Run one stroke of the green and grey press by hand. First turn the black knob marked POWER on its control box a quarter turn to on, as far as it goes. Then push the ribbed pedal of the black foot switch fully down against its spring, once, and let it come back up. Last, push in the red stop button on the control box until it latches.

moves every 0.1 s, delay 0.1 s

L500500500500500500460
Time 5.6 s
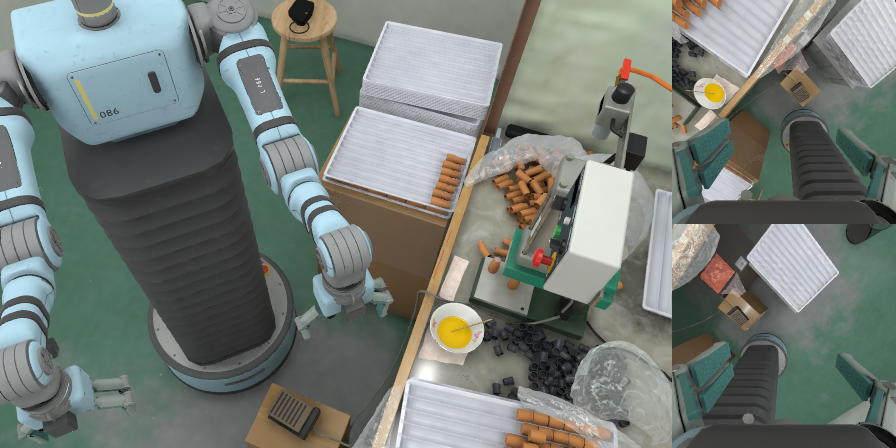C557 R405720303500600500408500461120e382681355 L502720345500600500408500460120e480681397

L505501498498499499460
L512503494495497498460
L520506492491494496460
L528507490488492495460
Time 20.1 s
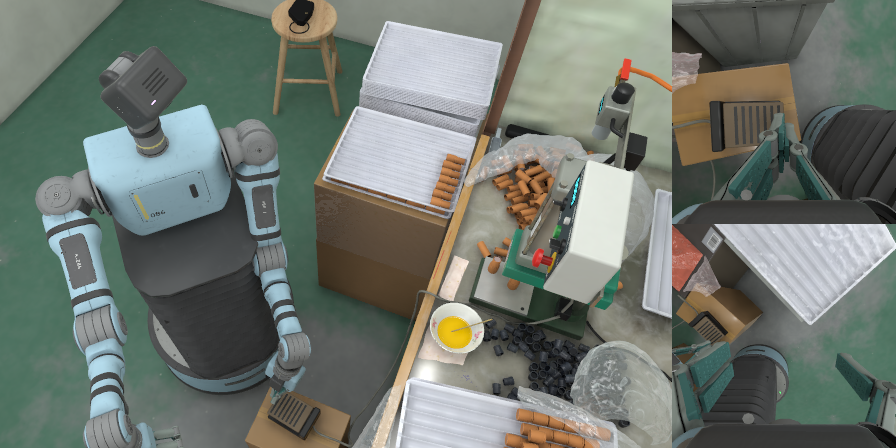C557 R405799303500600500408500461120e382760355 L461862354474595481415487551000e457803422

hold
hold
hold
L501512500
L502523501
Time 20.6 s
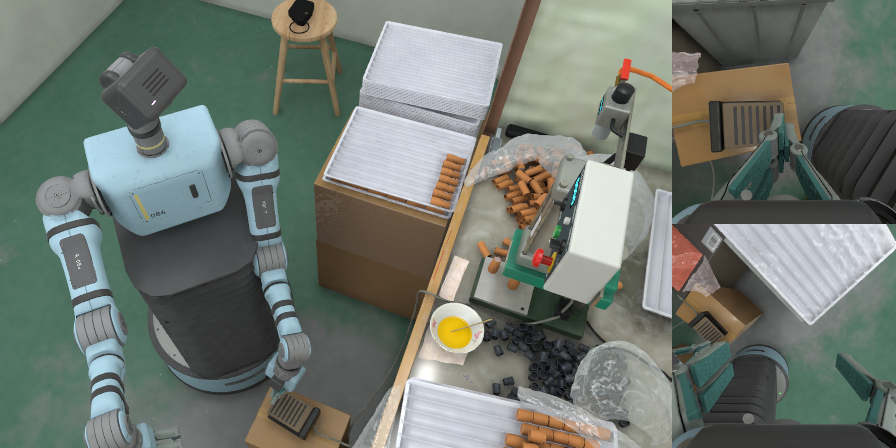C557 R405799303500600500408500461120e382761355 L460863354474595481415487551000e457803422

L502525501
L502522500
L501518500
L501515500
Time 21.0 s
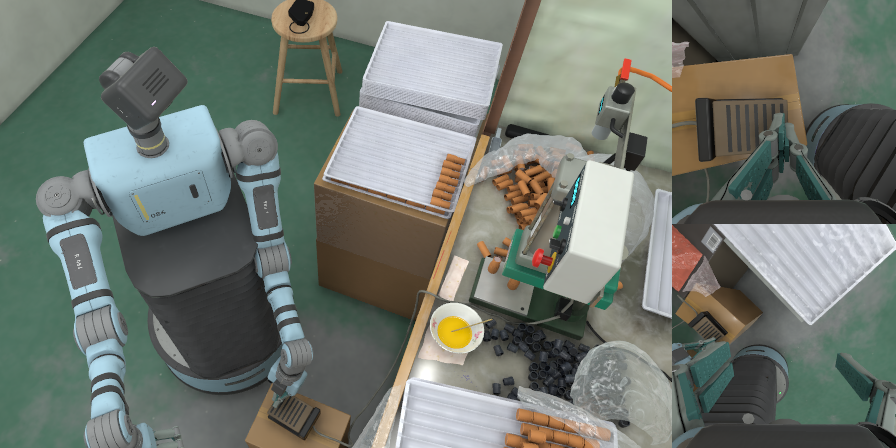C557 R405799303500600500408500461120e382761355 L461872354473595482415486551000e459802420

L500512500
L501512500
L500512500
L500511500
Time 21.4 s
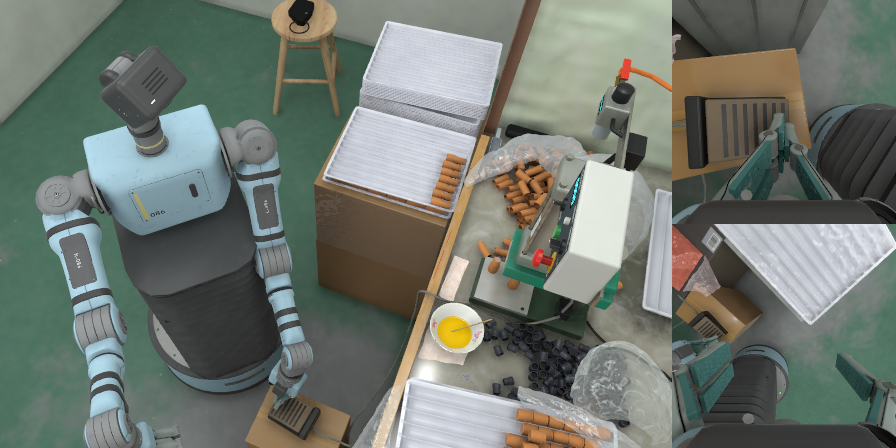C557 R405799303500600500408500461120e382761355 L461876354474595481415486551000e460800418

L500509500
L500509500
hold
hold
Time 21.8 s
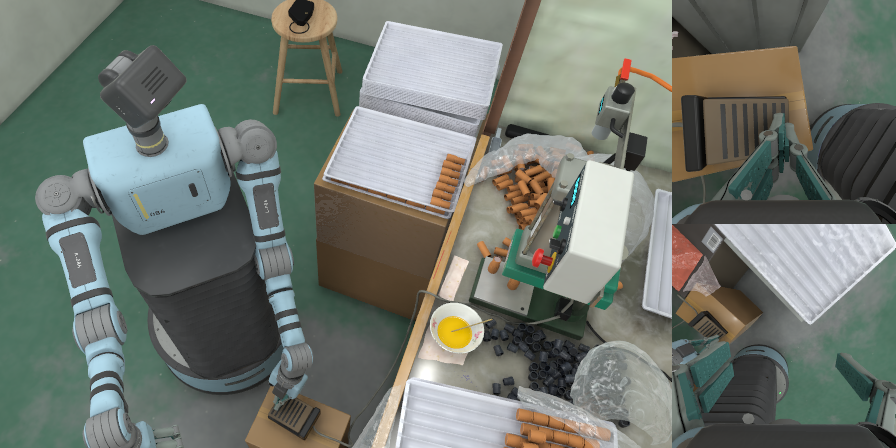C557 R405799303500600500408500461120e382761355 L461878354474595482415486551000e461799417

L500499500
L500489500
L500478500
L502469499498500500500
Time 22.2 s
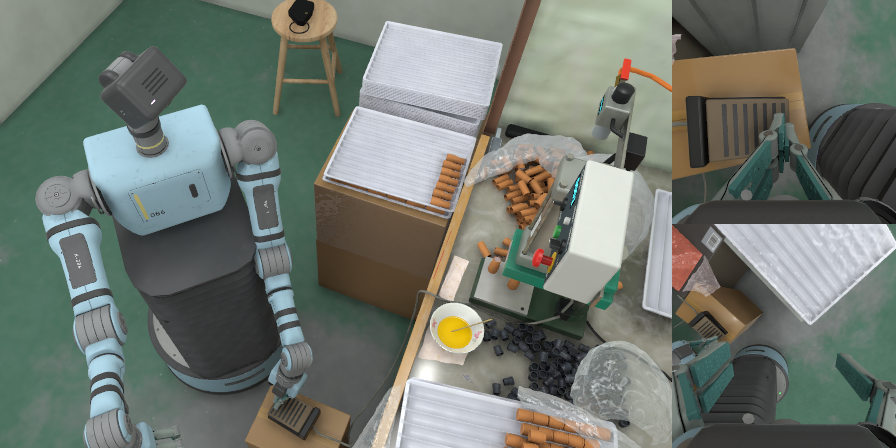C557 R405799303500600500408500461120e382761355 L461875354474595482415486551000e460801419

L508461496498500497500
L515456494497499493500
L522453493496498490500
L527453493496497489500
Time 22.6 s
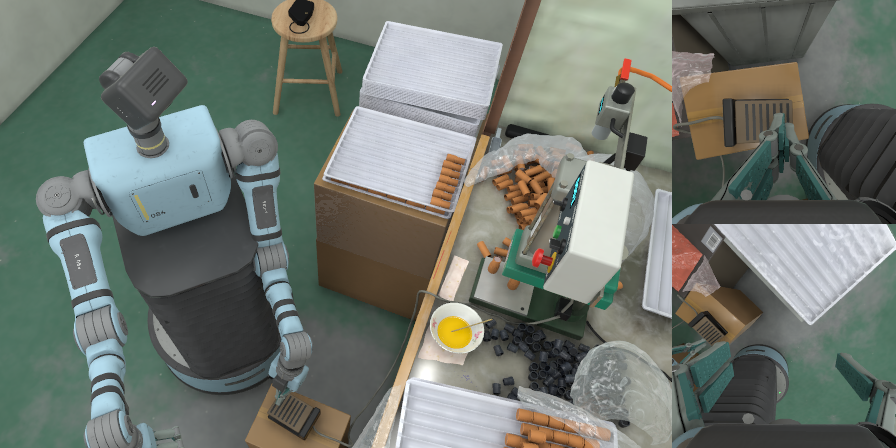C557 R405799303500600500408500461120e383761355 L465858353480596479414493551000e457803422

L530452494495497489500
L532452495495497488500
L532453495494496487500
L533452495494495487500
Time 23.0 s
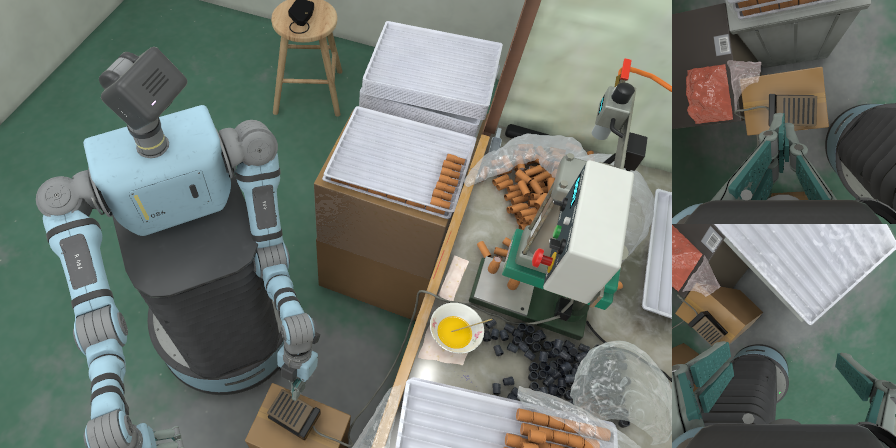C557 R405799303500600500408500461120e382761355 L477838350497596471412511547000e458802420

L533451496493495486500
L533452497493496486500
L532452498493496487500
L531451498494495487500
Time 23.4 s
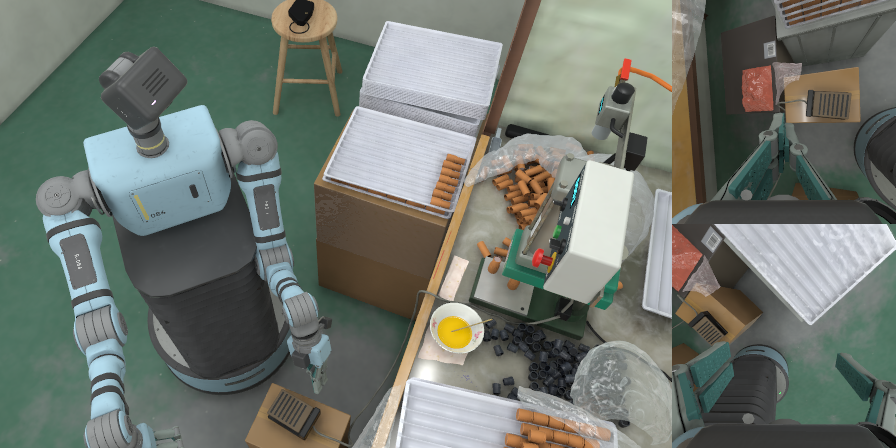C557 R405799303500600500408500461120e382761355 L491818349517591461414533539000e461799417

L531451499494495487500
L531450500493495486500
L531449501493495486500
L530450501494495487500
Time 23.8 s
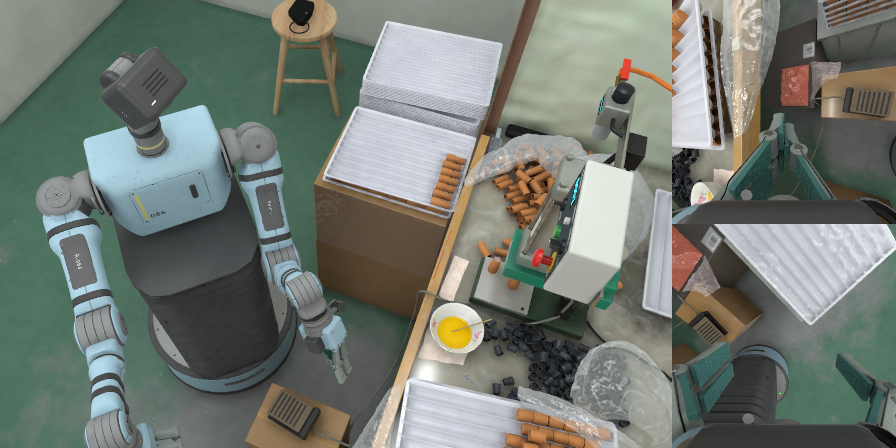C557 R405800303500600500408500461120e382761355 L504797348536582455419552529000e467794412

L530448502494495487500
L528450504494495487500
L528449505494495487500
L527449505494495488500
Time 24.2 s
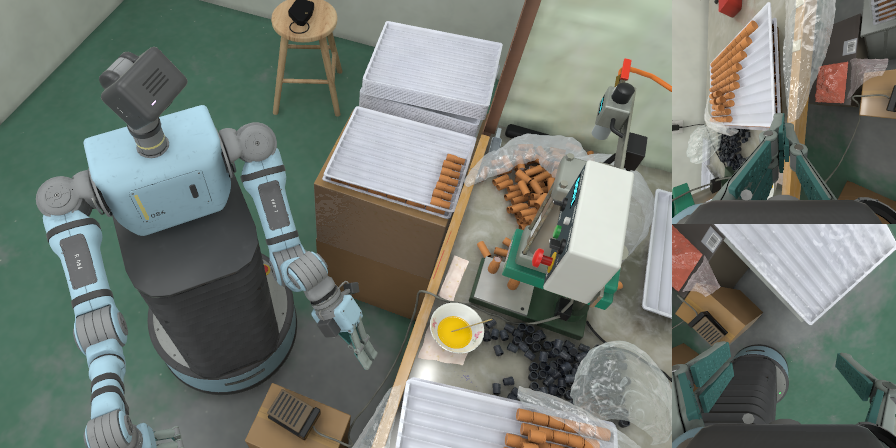C557 R405800303500600500408500461120e382761355 L517776350553570451429567519000e473786407

L527449506494495488500
L526449506495495488500
L526449507495494488500
L525449508495494488500
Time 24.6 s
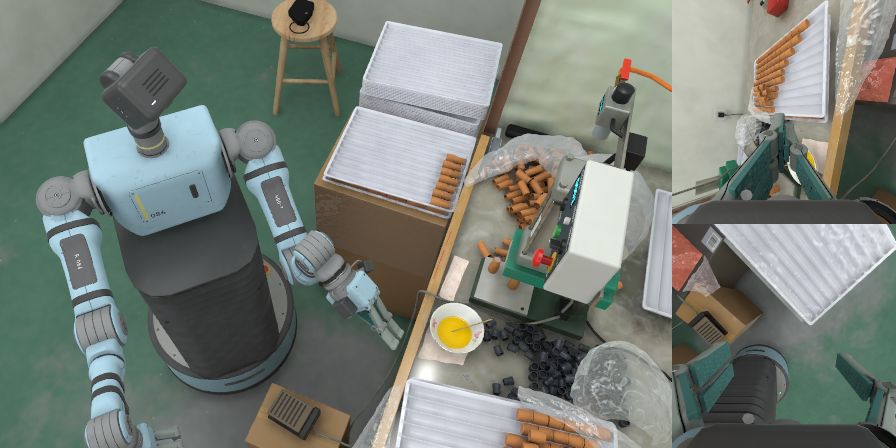C557 R405799303500600500408500461120e382761355 L528754352567556451440580509000e480776404

L525449508495495488500
L525448509495495488500
L525449509495495488500
L524449509495495488500
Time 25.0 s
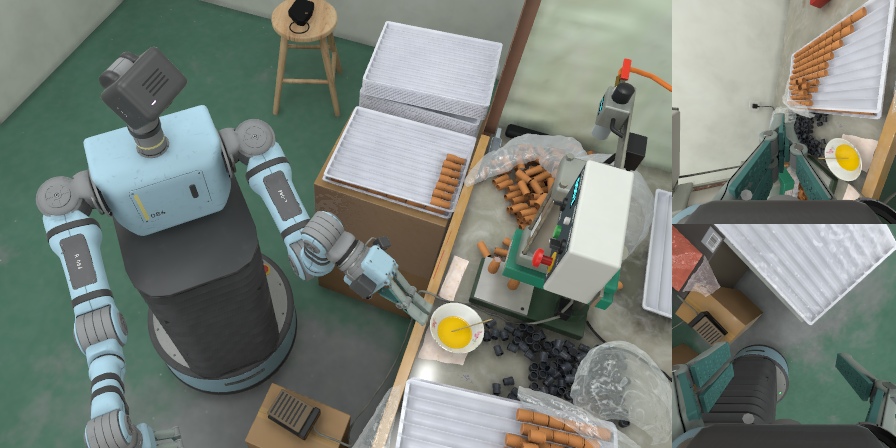C557 R405800303500600500408500461120e382761355 L539732355579541453454589499000e486765401

L525447510495495488500
L524449510495496488500
L526449510495496487500
L526450509495496487500
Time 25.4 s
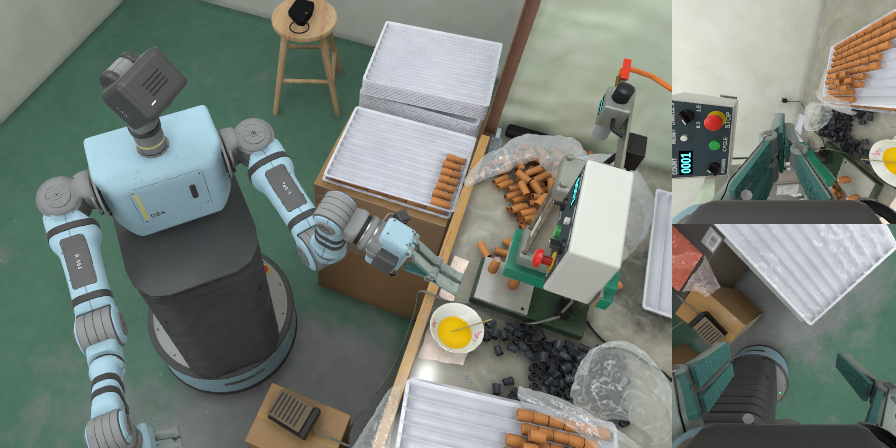C557 R405800303500600500408500461120e382761355 L550710359587525457469595491000e492753401

L527457507495496488500
L527464504495497489500
L526476499497498491500
L522488496498499493500
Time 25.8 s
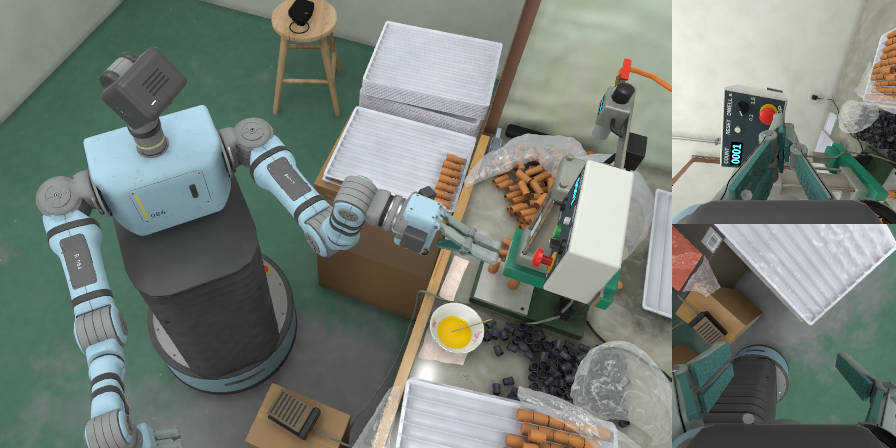C557 R405799303500600500408500461120e382761355 L562691362592507461485598484000e496742404

L513496496
L504499499
hold
L499500500
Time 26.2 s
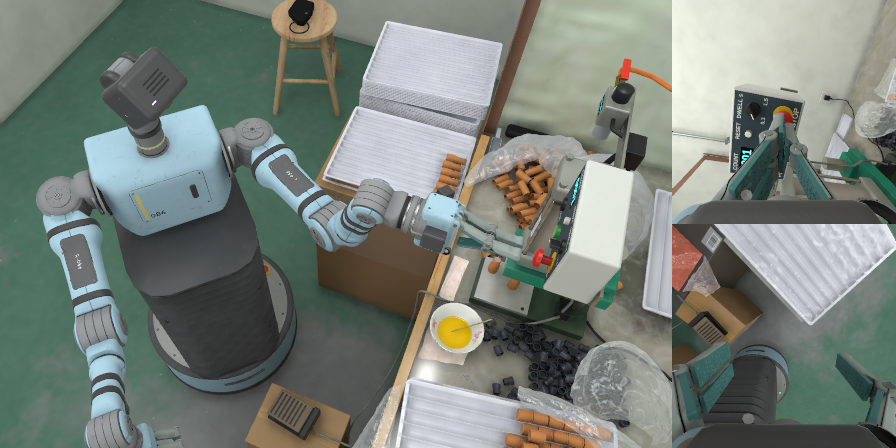C557 R405800303500600500408500461120e382761355 L568688361593502462491598482000e498740405

hold
hold
L507500497
L514499494
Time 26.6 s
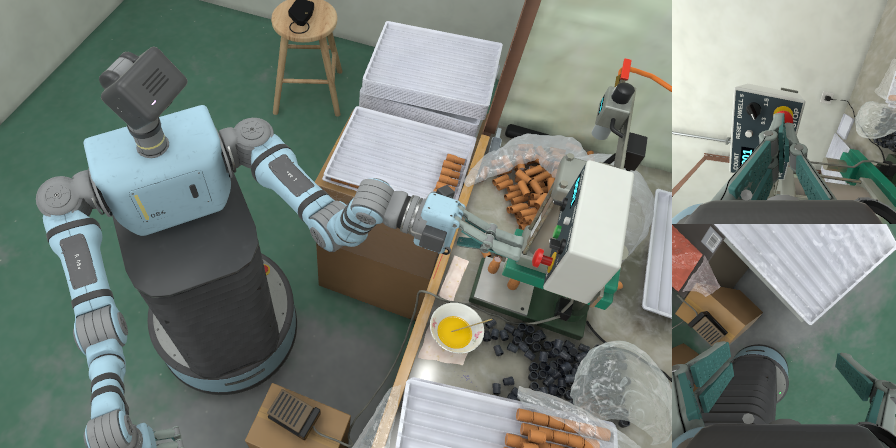C557 R405799303500600500408500461120e382761355 L568688361593501462491598482000e498741405

L515499494
L511500495
L508500497
L506500498
